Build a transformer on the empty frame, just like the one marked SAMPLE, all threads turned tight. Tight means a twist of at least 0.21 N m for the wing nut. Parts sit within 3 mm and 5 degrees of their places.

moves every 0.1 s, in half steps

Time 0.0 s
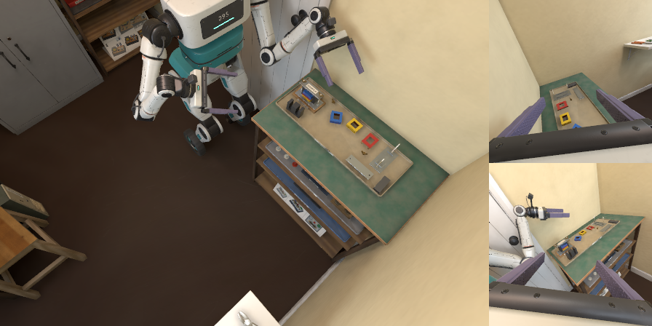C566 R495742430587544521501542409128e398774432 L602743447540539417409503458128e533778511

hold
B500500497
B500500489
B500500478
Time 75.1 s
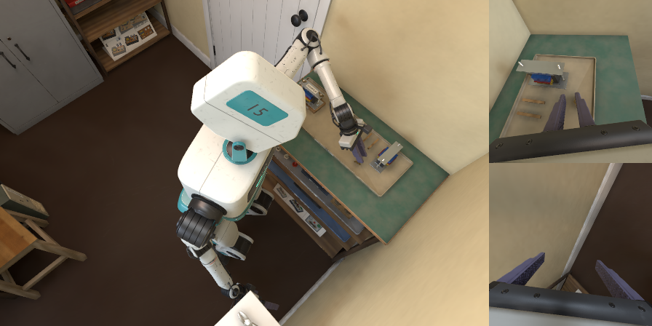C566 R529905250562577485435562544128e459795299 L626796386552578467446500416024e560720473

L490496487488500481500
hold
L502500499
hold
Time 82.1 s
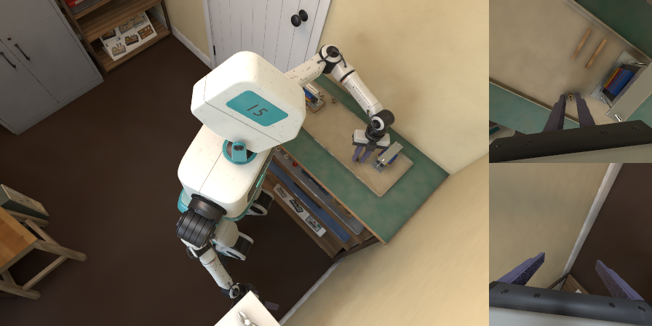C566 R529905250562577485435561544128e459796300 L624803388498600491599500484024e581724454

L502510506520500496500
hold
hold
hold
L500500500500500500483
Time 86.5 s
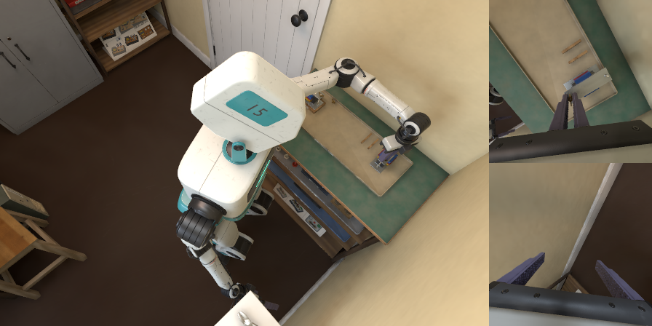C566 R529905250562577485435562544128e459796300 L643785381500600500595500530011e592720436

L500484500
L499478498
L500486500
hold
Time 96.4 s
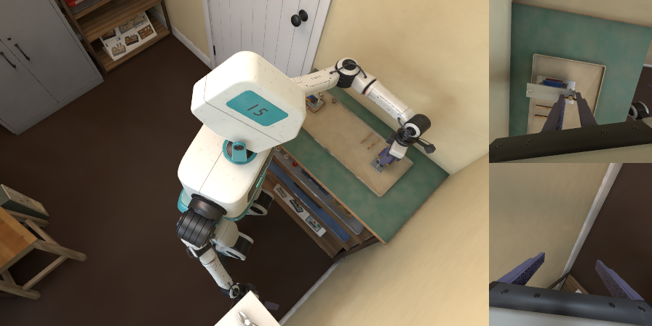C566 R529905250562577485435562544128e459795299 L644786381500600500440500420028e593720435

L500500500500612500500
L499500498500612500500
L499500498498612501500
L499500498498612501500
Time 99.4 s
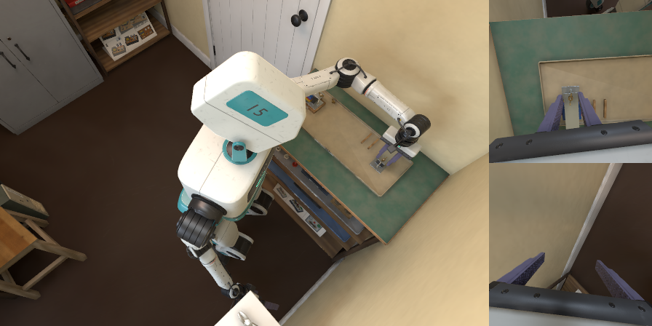C566 R529905250562577485435562544128e459796300 L643786380500600500420500560038e593720435

L500500500500386500500
L500500500500384500500
L500500500500384500500
L500500500500386500500
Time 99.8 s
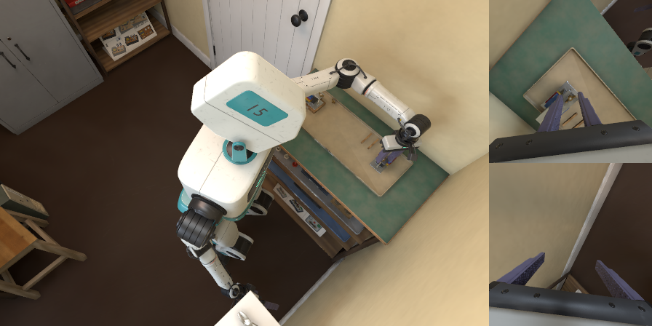C566 R529905250562577485435562544128e459796300 L644786380500600500403500477038e593720435

L500500500500386500500e499494503
L500500500500384500500
L500500500500384500500
L500502500500394500500
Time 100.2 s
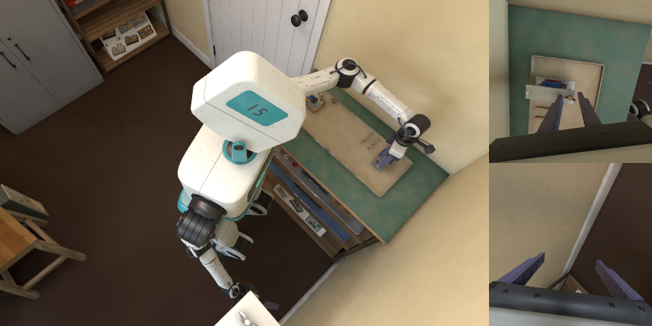C566 R529905250562577485435562544128e459795300 L643786380499600500455499411038e593720435

L500500500502434499500
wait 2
L500500500500500500500
hold
L500500500500500500462
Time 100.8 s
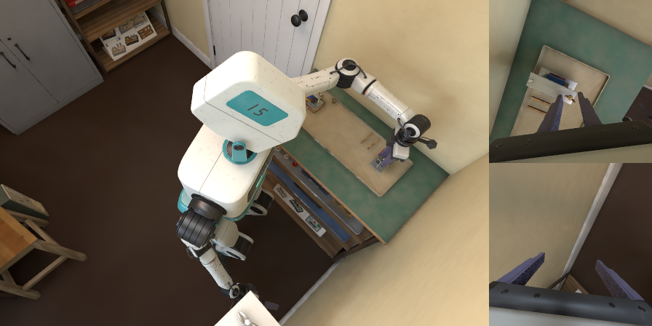C566 R529905250562577485435562544128e459795299 L643786380500600500473500404038e593720435

L500500500500504500500
L499500503500516500500
L499500503500554500500
L500500500498594501500
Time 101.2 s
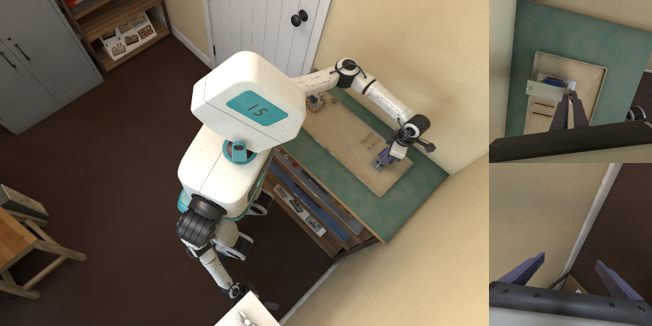C566 R529905250562577485435562544128e459795299 L643786381500600500446500416011e593720436

L500500500498612501500
L500500500500614500500
L500500500500616500500
L500500500500616500500e499492503
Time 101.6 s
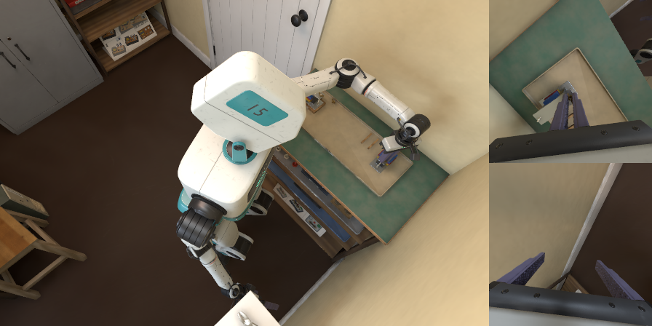C566 R529905250562577485435562544128e459795299 L643786381500600500401500487011e593720436

L500500500500614500500
L500500500500614500500
L497500499500616500500
L497500499500616500500
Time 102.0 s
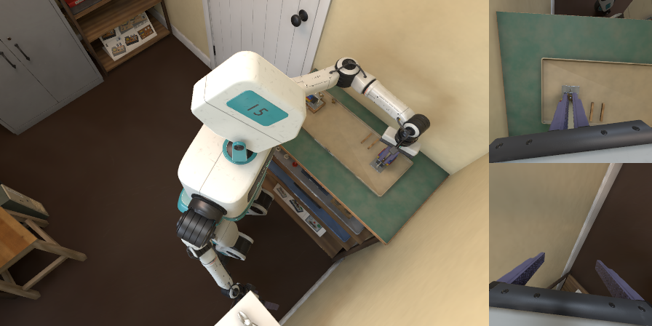C566 R529905250562577485435561544128e459795299 L644786381501600500427500568011e592720436

L497500499501616502500
L498500501501616502500
L498500501501614502500
L498500501500614500500
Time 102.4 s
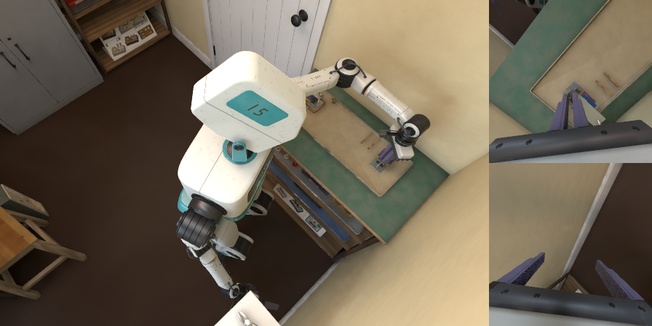C566 R529905250562577485435561544128e459795299 L644786380500600500505500600011e592720436

L498500501500616500500e502496499
L498500501501608502500
L498500501501566502500
hold
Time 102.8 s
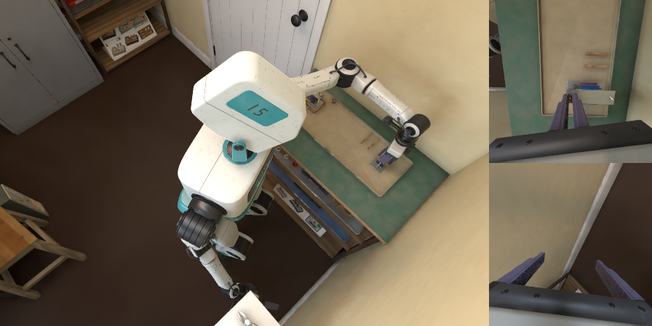C566 R529905250562577485435561544128e459795299 L644786380500600500563500578011e592720436

L498500501500504500500
hold
hold
L498500501500494500527
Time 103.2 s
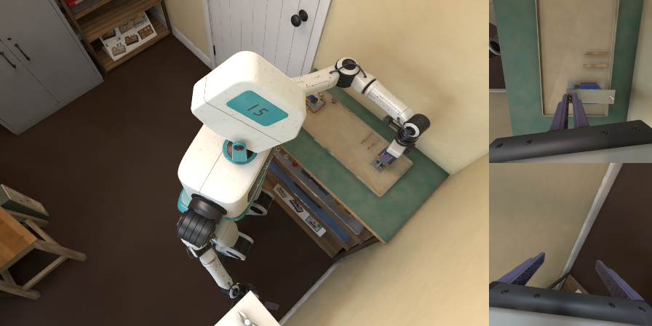C566 R529905250562577485435561544128e459795299 L644786380500600500563500577011e592720436

L498500501500484500500
L498500501501444502500
L498500501501402502500
L502500499500386500500
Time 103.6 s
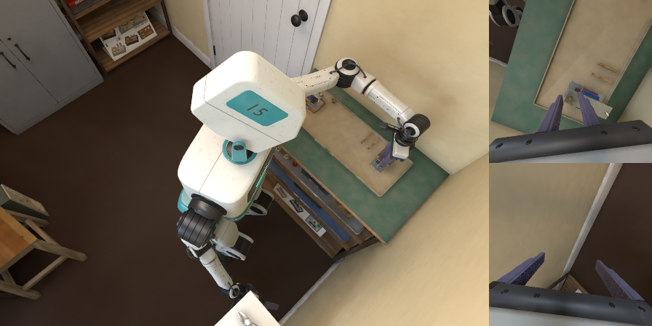C566 R529905250562577485435561544128e459795299 L643786381500600500516500599038e592720436

L500500500500384500500e502494499
L500500500500382500500
L500498500500382500500
L500500500500382500500
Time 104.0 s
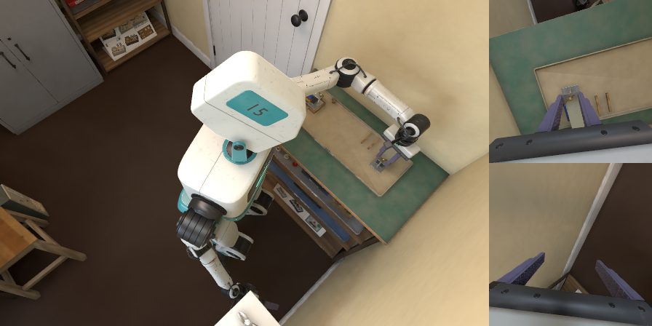C566 R529905250562577485435562544128e459795299 L643786381500600500433500574038e592719436

L500500500500382500500
L500500500500384500500
L500500500500384500500
L500500500500382500500
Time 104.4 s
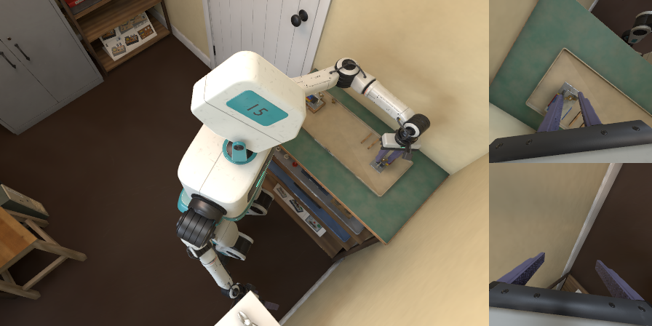C566 R529905250562577485435562544128e459795299 L643786381500600500400500494038e592720436

L500500500500382500500e502494499
L500500500500382500500
L500500500500382500500
L500500500500384500500
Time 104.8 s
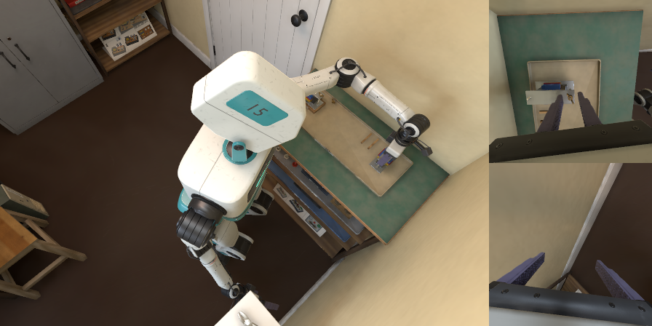C566 R529905250562577485435562544128e459795299 L643786381500600500442500418038e592720436

L500500500500384500500
L500500500500382500500
L500500500500382500500
L500500500500384500500
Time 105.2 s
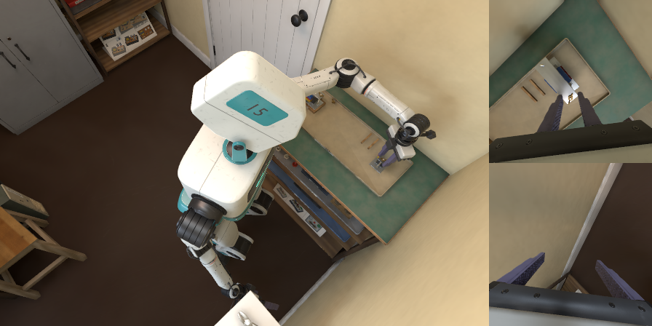C566 R529905250562577485435562544128e459795299 L643786380500600500528500404038e592720436

L500500500500384500500e502494499
L500500500500382500500
L500500500500382500500
L500500500501382502500
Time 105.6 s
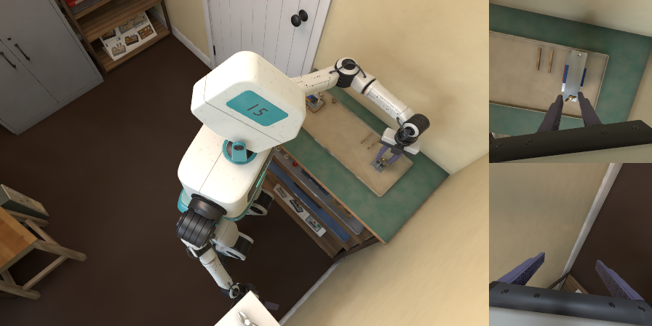C566 R529905250562577485435562544128e459795299 L643786381500600500592500462038e592720436

L500500500501382502500
L500500500500384500500
L500500500500392500500
L500500500500432500500
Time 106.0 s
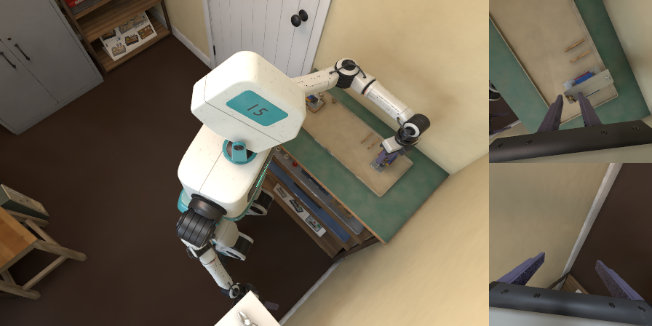C566 R529905250562577485435562544128e459795299 L643786381500600500591500541038e592721436

L500500500500476500500
hold
hold
L500500500500504500462
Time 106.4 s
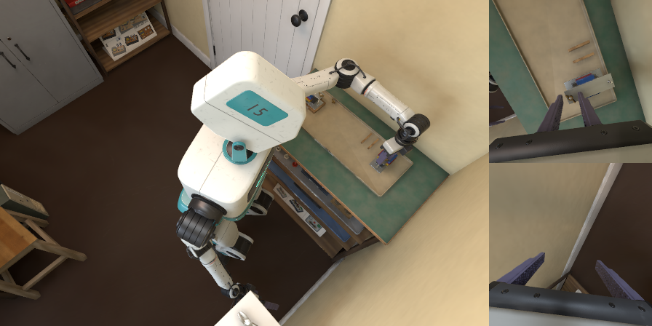C566 R529905250562577485435562544128e459795299 L643786381500600500589500545038e592721436

L500502500500516500500
L500500500500556500500
L500500500500596500500e503494497
L499500498500614500500
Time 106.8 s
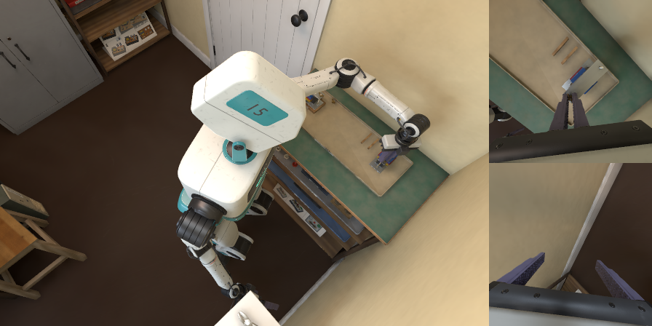C566 R529905250562577485435562544128e459795299 L643786381500600500600500495011e592720436

L499500498500618500500
L499500498500618500500
L499500498500618500500
L499500498500618500500
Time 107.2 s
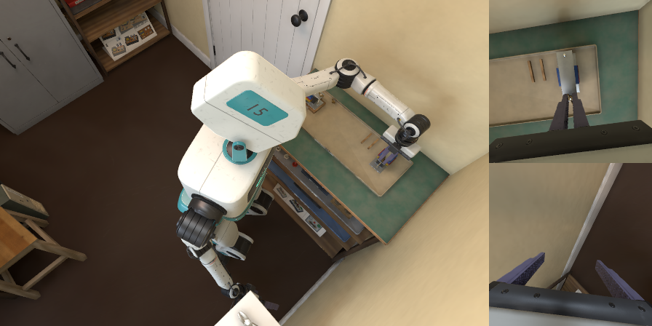C566 R529905250562577485435562544128e459795299 L644786381500600500559500419011e593720436

L499500498500616500500
L499500498500616500500e502492499
L499500498500618500500
L497500499500618500500
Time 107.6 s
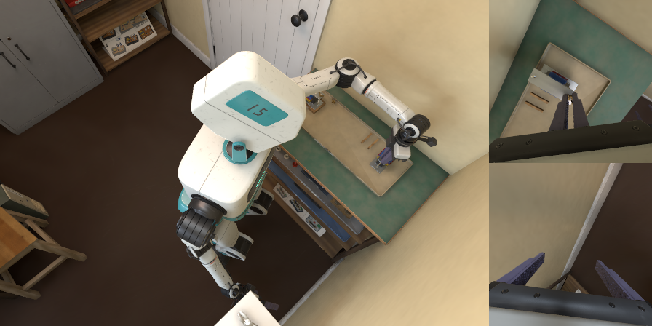C566 R529905250562577485435562544128e459795299 L644787380500600500474500404011e593720436

L497500499500618500500
L498500501498618501500
L500500500499618503500
L500500500500616500500
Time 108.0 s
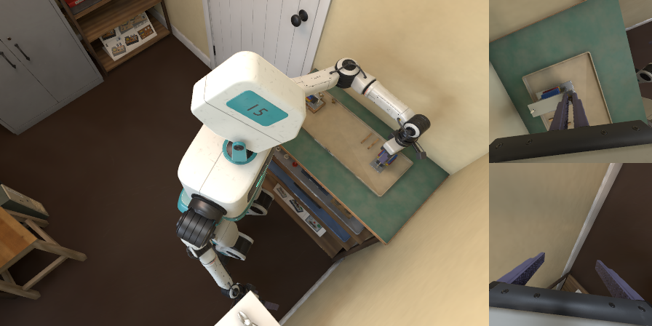C566 R529905250562577485435562544128e459795299 L643787380500600500408500461011e593720436

L500500500500616500500
L500500500500618500500
L500500500500618500500e500494500
L500500500500618500500
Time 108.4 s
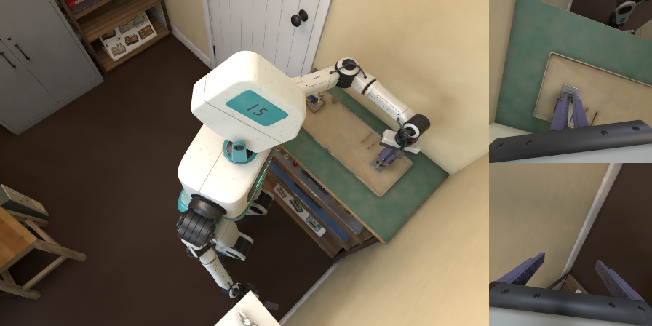C566 R529905251562577485435562544128e459795299 L643787380500600500412500547011e593720436

L500500500500618500500
L500500500500616500500
L500500500500616500500
L500500500500618500500
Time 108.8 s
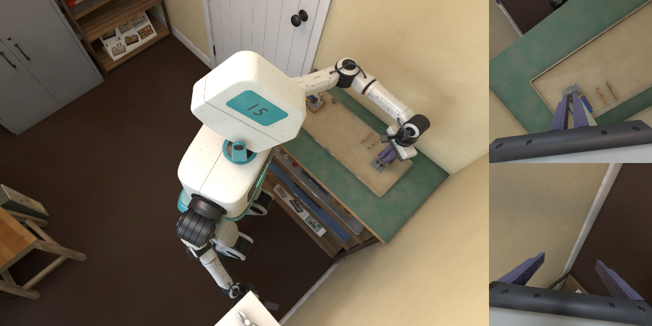C566 R529905250562577485435562544128e459795299 L643787380500600500481500598011e593720436

L500500500500618500500
L500500500500618500500
L500500500500610500500e502494499
L500500500500568500500
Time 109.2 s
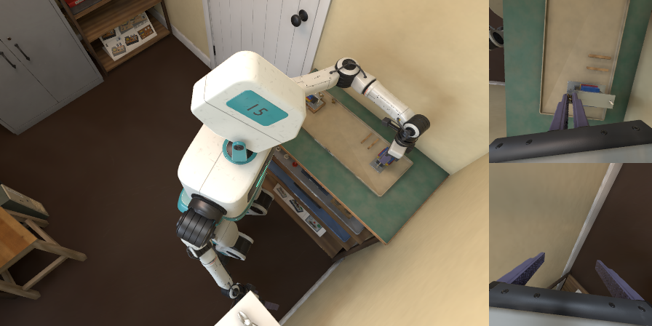C566 R529905250562577485435562544128e459795299 L643787381500600500560500580011e593720436

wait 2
L500500500500500500500
hold
L500500500500500500527
L499500498500496500500
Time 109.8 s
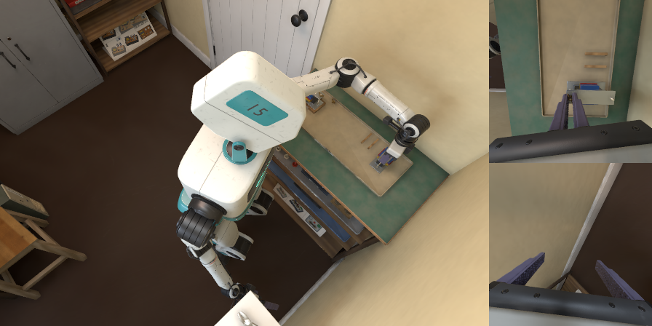C566 R529905250562577485435562544128e459795299 L643787381500600500562500578011e593719436

L499500498500484500500
L500500500500446500500
L500500500500404500500
L500500500500386500500
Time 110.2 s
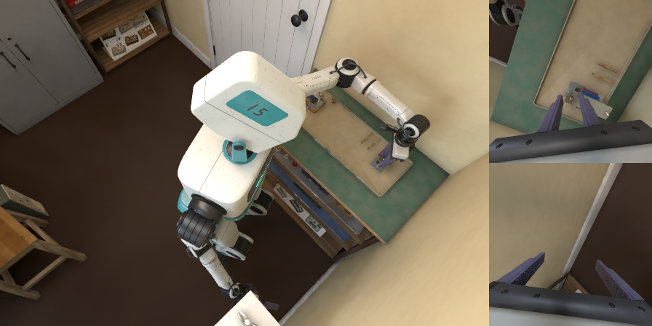C566 R529905250562577485435562544128e459795299 L643787380500600500516500599038e593720436

L500500500500384500500
L502500499500384500500
L500500500500382500500e502494499
L500500500500382500500
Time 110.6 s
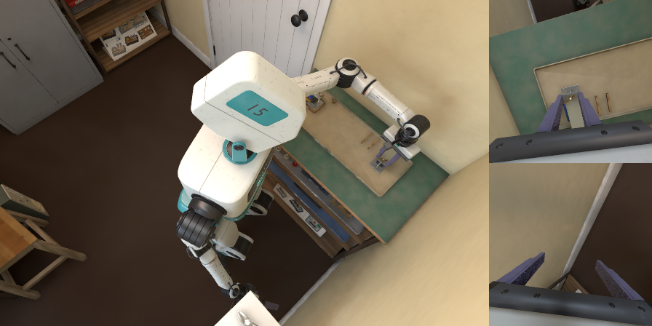C566 R529905250562577485435562544128e459795299 L643787380500600500433500574038e593720435

L500498500500384500500
L500500500500384500500
L500500500500382500500
L500500500500382500500
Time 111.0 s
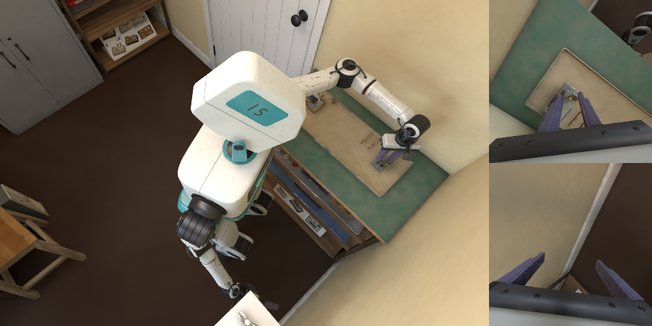C566 R529905250562577485435562544128e459795299 L643787380499600500400499494038e593720435

L500500500500384500500
L500500500500384500500
L500500500500382500500e499494503
L500500500500382500500
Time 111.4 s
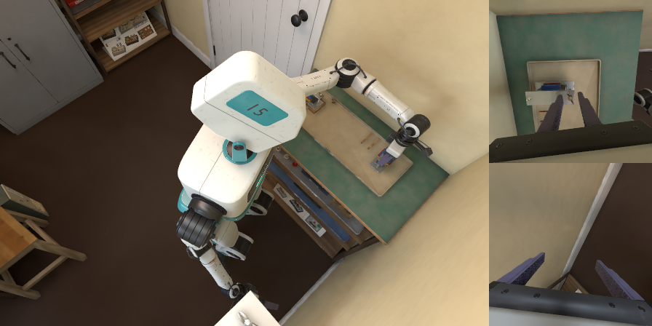C566 R529905251562577485435562544128e459795299 L643787380499600500442499418038e593720436

L500500500502384499500
L500500500502384499500
L500500500500382500500
L500500500500382500500
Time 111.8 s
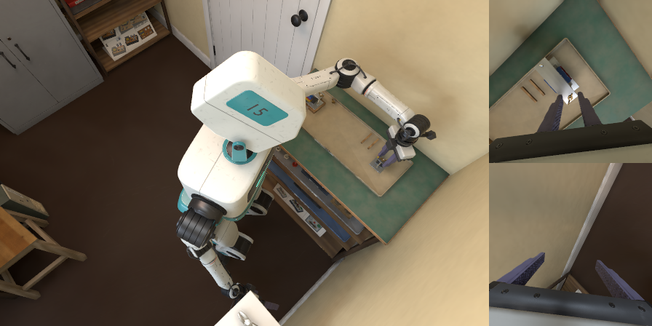C566 R529905250562577485435562544128e459795299 L643787380500600500528500404038e593720436

L500500500500384500500
L500500500500384500500
L501500502500382500500e502496499
L500500500500382500500
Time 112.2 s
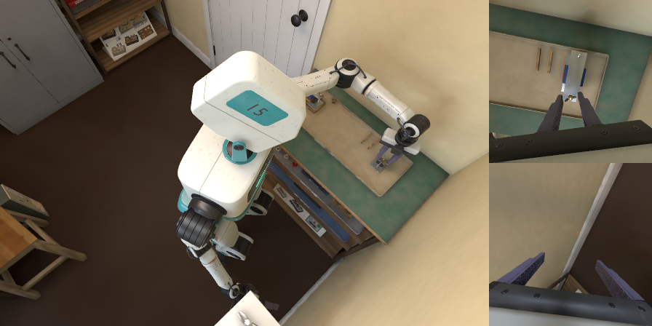C566 R529905250562577485435562544128e459795299 L644787380500600500592500462038e593720436

L500500500500384500500
L500500500500384500500
L500500500500390500500
L500500500500432500500
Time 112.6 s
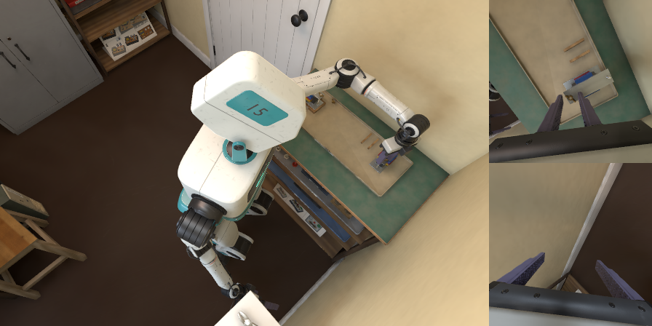C566 R529905250562577485435562544128e459795299 L643787380500600500591500541038e592721436

hold
L500500500501496502500
hold
hold
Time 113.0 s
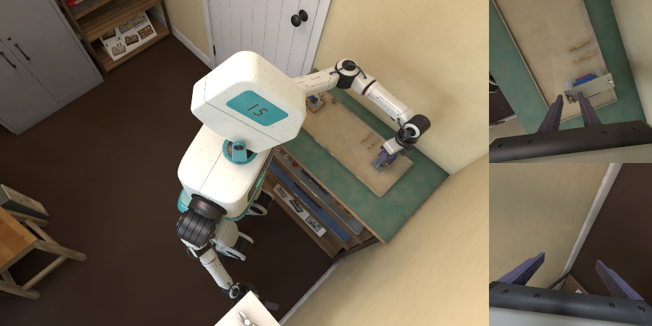C566 R529905250562577485435561544128e459795299 L643787380500600500589500545038e593721435

L500500500500506500463
L500500500500516500500
L499500498500554500500
L499500498500596500500
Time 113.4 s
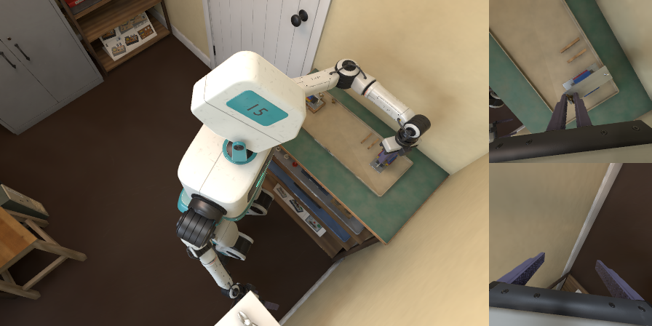C566 R529905250562577485435562544128e459795299 L643787380500600501599500517011e593721435

L499500498499614498500e501494502
L499500498498618501500
L499500498498618501500
L499500498500618500500
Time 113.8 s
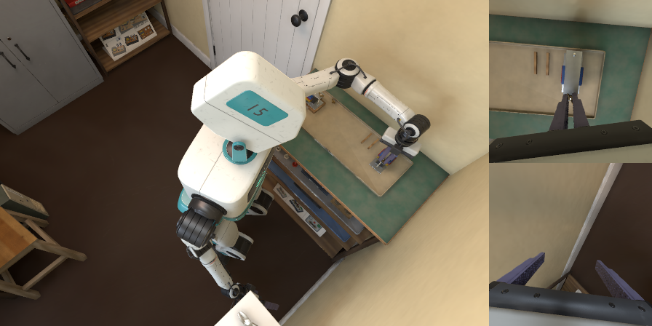C566 R529905250562577485435562544128e459795299 L643787380500600500575500434011e593720436

L499500498500618500500
L499500498500618500500
L499500498498618501500
L499500498498616501500e502492499
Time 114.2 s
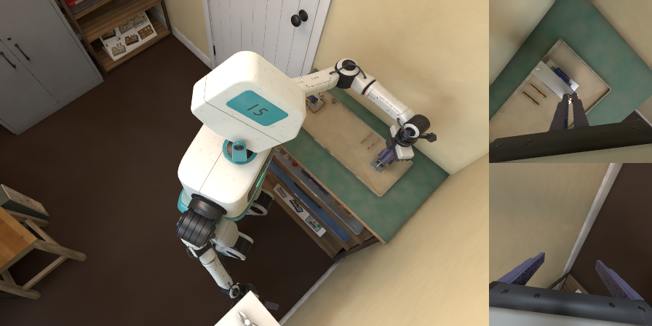C566 R529905250562577485435562544128e459795300 L643787380500600500495500400011e593721436

L499500498500616500500
L499500498500618500500
L499500498500618500500
L499500498500618500500
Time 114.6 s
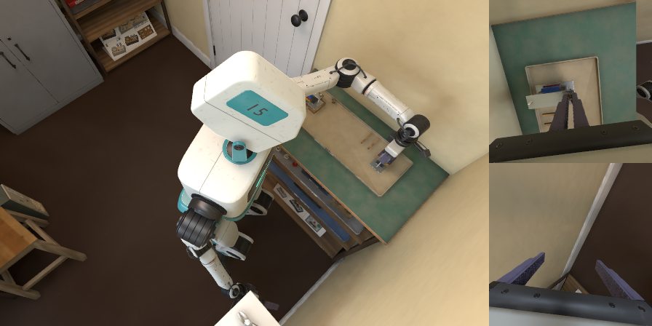C566 R529905250562577485435562544128e459795299 L643787380500600500419500441011e593720436

L499500498500618500500
L499500498500618500500
L499500498500618500500
L499500498500618500500
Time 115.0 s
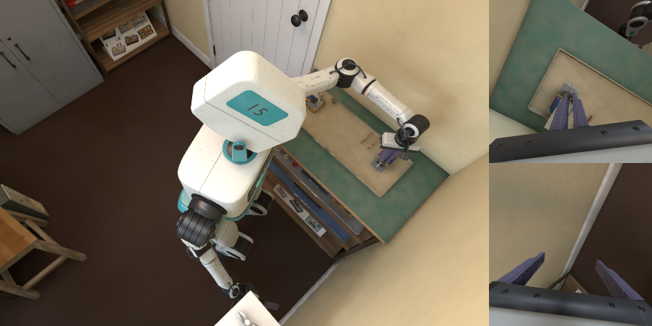C566 R529905250562577485435562544128e459795299 L643787380500600500404500527011e592720436

L499500498500616500500
L499500498501616502500e501494497
L499500498501618502500
L499500498500618500500
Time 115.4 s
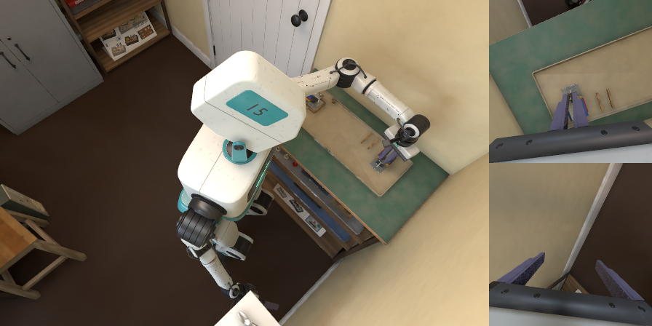C566 R529905250562577485435562544128e459795299 L643787380500600500461500592011e593720436

L499500498500618500500
L499500498500618500500
L499500498500618500500
L499500498500610500500
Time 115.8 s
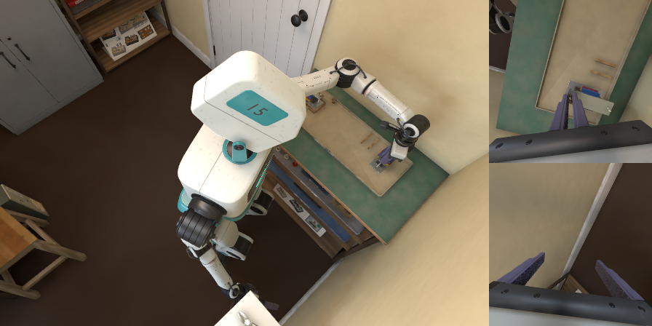C566 R529905250562577485435562544128e459795299 L643787380500600500547500588011e593720436

L500500500500568500500
hold
hold
L499500498500500500500
L499500498500500500527
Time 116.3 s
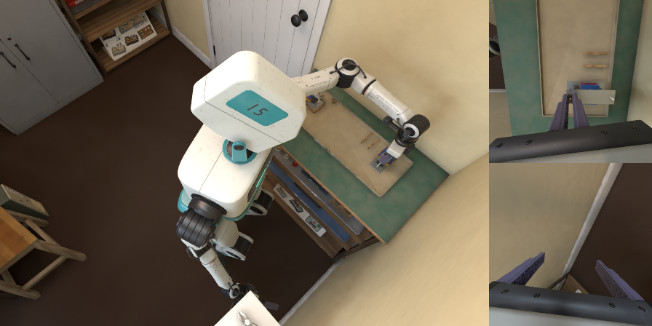C566 R529905250562577485435562544128e459795299 L643787380500600500563500577011e593720436

L499500498500496500500
L500500500500486500500
L500500500500452500500
L500500500500416500500e502494499
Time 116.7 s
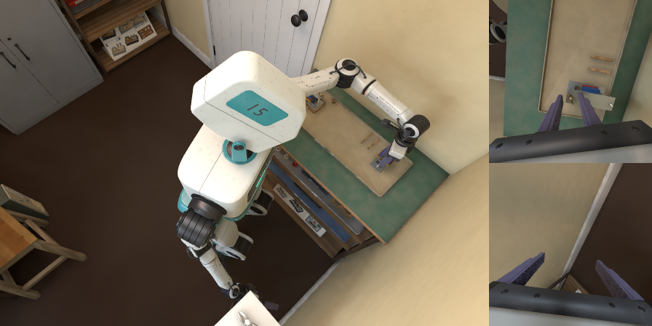C566 R529905250562577485435562544128e459795299 L643787380500600500541500591038e593720436

L500502500500402500500
L500500500500400500500
L501500502500400500500
L501500502500398500500
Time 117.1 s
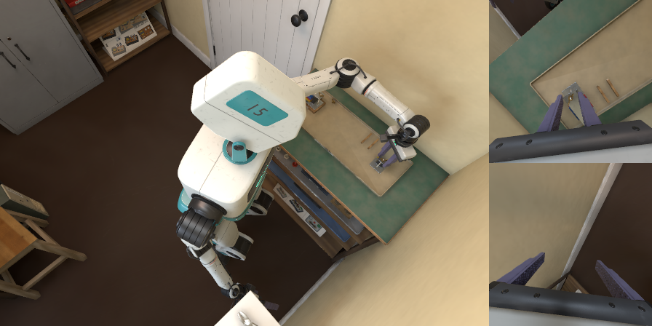C566 R529905250562577485435562544128e459795299 L643787380500600500466500594038e593720436

L500500500500398500500
L500500500500400500500
L500500500500400500500
L500500500500398500500e499494503
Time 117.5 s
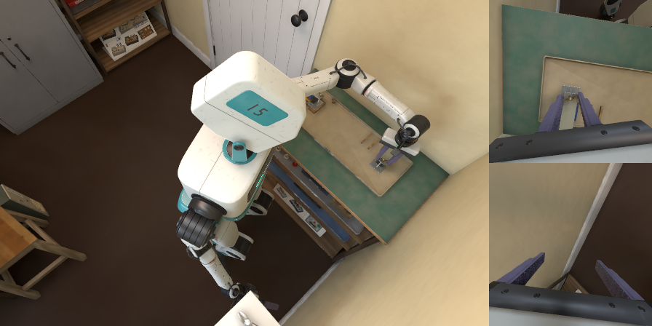C566 R529905250562577485435562544128e459795299 L643787380500600500410500544038e593720435

L500500500500398500500
L500498500500400500500
L500500500500400500500
L500500500499406498500
